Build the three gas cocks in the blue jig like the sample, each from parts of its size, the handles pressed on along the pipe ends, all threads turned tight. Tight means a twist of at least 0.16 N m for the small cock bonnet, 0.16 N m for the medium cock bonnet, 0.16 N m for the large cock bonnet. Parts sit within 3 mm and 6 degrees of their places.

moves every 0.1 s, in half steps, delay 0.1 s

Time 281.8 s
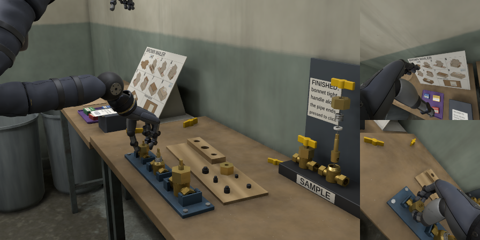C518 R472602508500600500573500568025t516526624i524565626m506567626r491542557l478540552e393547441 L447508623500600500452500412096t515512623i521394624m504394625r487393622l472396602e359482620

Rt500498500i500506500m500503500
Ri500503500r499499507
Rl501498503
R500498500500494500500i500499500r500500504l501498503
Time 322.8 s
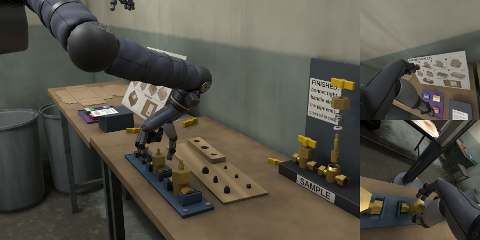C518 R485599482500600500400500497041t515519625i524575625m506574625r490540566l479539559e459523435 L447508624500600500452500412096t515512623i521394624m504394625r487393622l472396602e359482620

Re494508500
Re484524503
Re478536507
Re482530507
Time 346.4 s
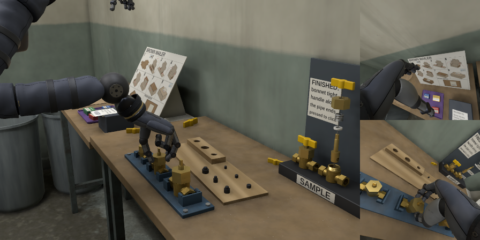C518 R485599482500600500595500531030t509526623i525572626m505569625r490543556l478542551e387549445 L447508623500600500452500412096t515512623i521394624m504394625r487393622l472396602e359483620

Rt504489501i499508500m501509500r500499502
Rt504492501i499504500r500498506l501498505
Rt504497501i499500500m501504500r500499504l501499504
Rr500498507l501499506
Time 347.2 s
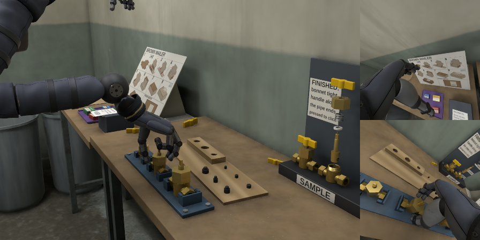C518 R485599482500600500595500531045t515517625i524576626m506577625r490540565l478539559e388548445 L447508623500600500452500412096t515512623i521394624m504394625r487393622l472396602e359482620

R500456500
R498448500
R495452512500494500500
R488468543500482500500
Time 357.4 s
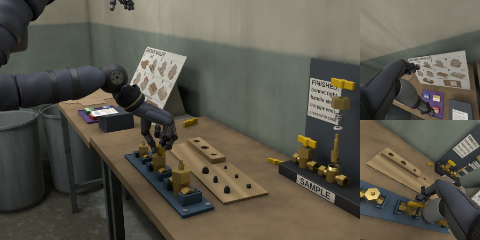C518 R485594483500600500597500526004t512536624i524552625m506557623r490543556l478542551e391543438 L447508623500600500452500412096t515512623i521394624m504394625r487393622l472396602e359483620

hold
R498498500t511548469i493475486m498477487r499501499
Rt509542476i494479489m498480490l500501499
Rt508538480i495481491m499483491
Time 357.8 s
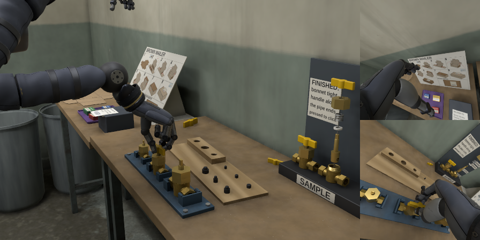C518 R485594483500600500597500526004t512536624i524552625m506557624r490543556l478542551e391543437 L447508623500600500452500412096t515512623i521394624m504394625r487393622l472396602e359482620

Rt507532485i496484493m499486493
Rt506525490i497487494m501489495r500500499
Rt503517495i498490496m504494498
R500498500t502512497i496494498m500496499
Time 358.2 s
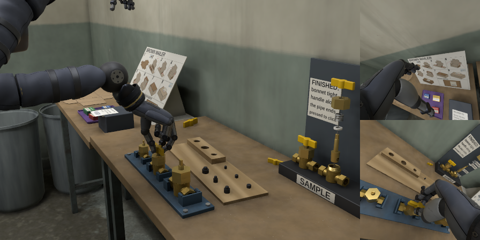C518 R485594483500600500597500526005t513535624i526553626m506557624r489544555l477543550e391543437 L447508623500600500452500412096t515512623i521394624m504394625r487393622l472396602e359482620

Rt502509497i498495498m500497499
Rt502508498i498495498m500497499r500500501l501499501
R500496500t502506498i499496498m500498499r500499503l501499502
R500494500i499496499r500499504l501498503
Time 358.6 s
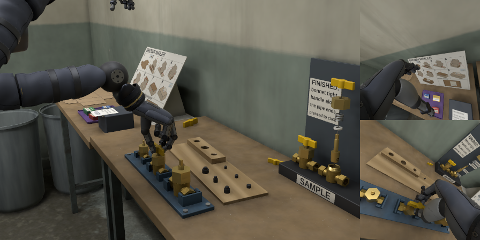C518 R485593483500600500597501526007t513534625i524554626m506558625r490543555l478542550e392543437 L447508623500600500452500412096t515512623i521394624m504394625r487393622l472396602e359482620

R500492500r500499503l501499503
R498492500t501505499r500499503l501499503
R498494500i498496499m500498500
Rr500499502l501499502
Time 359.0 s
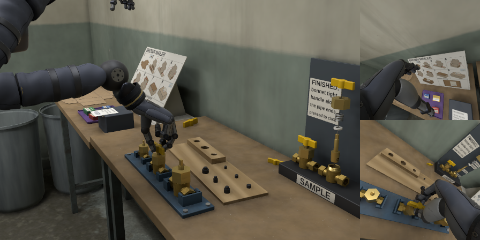C518 R485593483499600500597501526008t513534625i525554626m506558625r490542559l478541553e392543437 L447508623500600500452500412096t515512623i521394624m504394625r487393622l472396602e359482620

Rt501505499i499497499r500499502
Rt501504499m500498499r500499502l500500502
Rt501505499
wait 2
R498502500
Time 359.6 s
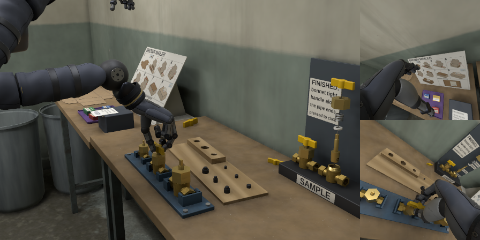C518 R485592483499600500597501526008t513533625i525554626m506559626r490540562l478540557e392542437 L447508623500600500452500412096t515512623i521394624m504394625r487393622l472396602e359482620

R500506500500498500500
R500504500500494500500
R498500500500492500500
R498500500500494500500
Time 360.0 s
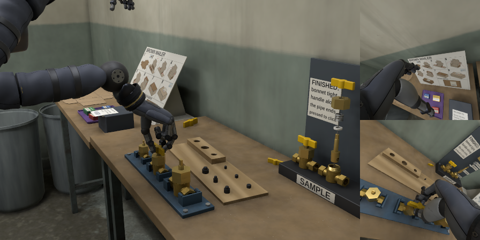C518 R485593483500600500596501528008t513533625i525554626m506559625r490540562l478540557e392542436 L447508623500600500452500412096t515512623i521394624m504394625r487393622l472396602e359482620

hold
R500500500
hold
Rt500504499i499498499
Rt500501500i500499500m500499500
Rt500499500i500501500m500501500
Rt500498500i500502500m500502500
Rt500497500i500504500m500504500
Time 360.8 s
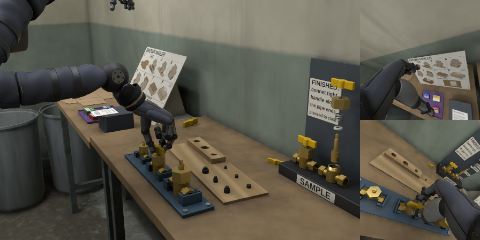C518 R485593483500600500595501530009t513532625i525555627m506559626r490540562l478540557e393541435 L447508623500600500452500412096t515512623i521394624m504394625r487393622l472396602e359482620

Rt500496500i500505500m500505500
Rt501492499i499514499m500510500r500500502l500500501
Rt502495499i499511499m500506500
Rr500500502l500500502
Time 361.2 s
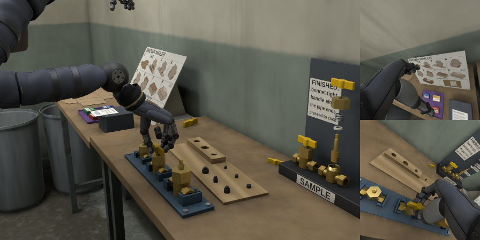C518 R485593483500600500595501530021t513528625i524561626m506565625r490540563l478540557e393541435 L447508623500600500452500412096t515512623i521394624m504394625r487393622l472396602e359482620

Rt501500500i500502500r500500502
hold
Ri500499500l501499501
R500496500
R500482500
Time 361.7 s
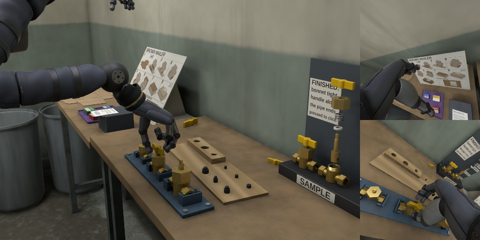C518 R485593483500600500595501530029t515525624i524569626m506569625r490540566l478540559e393541435 L447508623500600500452500412096t515512623i521394624m504394625r487393622l472396602e359482620

R502466500500498500500
R516460503500496498500
R536466506500492498500
R563490513498488498500
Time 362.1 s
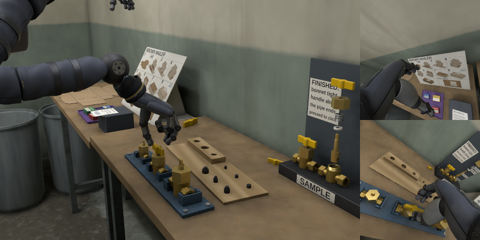C518 R486587483500600500595500531028t515525624i524568625m506569625r490540566l479539560e395539433 L447508623500600500452500412096t515512623i521394624m504394625r487393622l472396602e359482620

R585512515498484496500
R593522517498482496500
R595524517498480496500
R593522517498480494500
